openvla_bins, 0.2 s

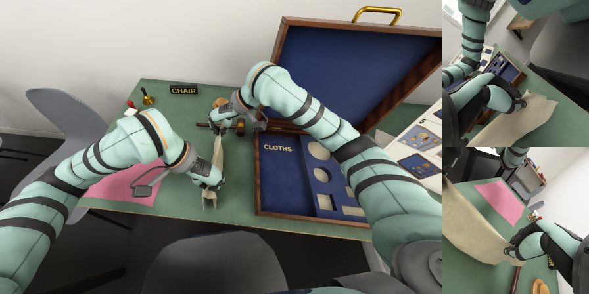R -4 -48 466, -3 52 85, -99 -15 5, 0, tips 17 31 105, 18 44 104, 3 42 103. L -30 100 375, -4 52 85, -99 -15 5, 0, tips 16 -32 105, 18 -44 104, 3 -43 102. Base. Head -7 44. Camera 488, 3 -52 -85

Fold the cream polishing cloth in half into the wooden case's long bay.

153 112 115 129 125 124 0 128 128 128 128 128 128 128 128 128 156 113 114 128 125 124 1 128 128 128 128 128 128 128 128 128 128 128 128 128 128
